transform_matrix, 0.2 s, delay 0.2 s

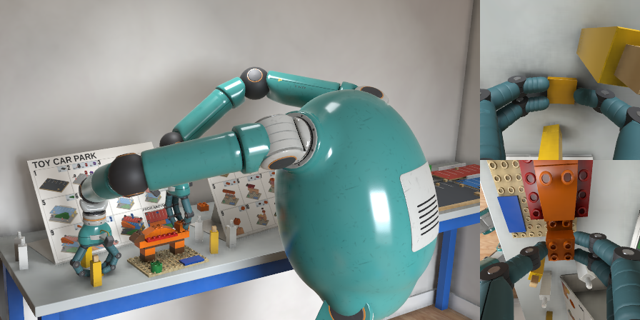R 447 99 95, -3 -13 -99, 96 -29 1, 26, tips 0 -21 145, 12 22 146, -12 22 146. L 522 355 4, 0 0 -100, 25 97 0, 25, tips 0 23 130, 12 -19 130, -12 -19 131. Base. Camera -663 1362 714, 57 -79 -25, -81 -59 3
right matrix: 0.292 0.956 -0.029 0.447 0.947 -0.293 -0.128 0.099 -0.131 0.010 -0.991 0.095; gripper: 0.026; thumb: 0.000 -0.021 0.145; index: 0.012 0.022 0.146; middle: -0.012 0.022 0.146
left matrix: -0.969 0.246 0.005 0.522 0.246 0.969 0.000 0.355 -0.005 0.001 -1.000 0.004; gripper: 0.025; thumb: 0.000 0.023 0.130; index: 0.012 -0.019 0.130; middle: -0.012 -0.019 0.131
base: 0.000 0.000 0.000

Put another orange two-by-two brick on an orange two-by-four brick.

right matrix: 0.294 0.956 -0.020 0.445 0.947 -0.294 -0.130 0.099 -0.130 0.019 -0.991 0.091; gripper: 0.011; thumb: 0.000 0.001 0.136; index: 0.012 0.004 0.140; middle: -0.012 0.004 0.140
left matrix: -0.969 0.246 0.005 0.522 0.246 0.969 0.000 0.355 -0.005 0.001 -1.000 0.003; gripper: 0.010; thumb: 0.000 0.019 0.127; index: 0.012 -0.017 0.130; middle: -0.012 -0.016 0.129
base: 0.000 0.000 -0.001
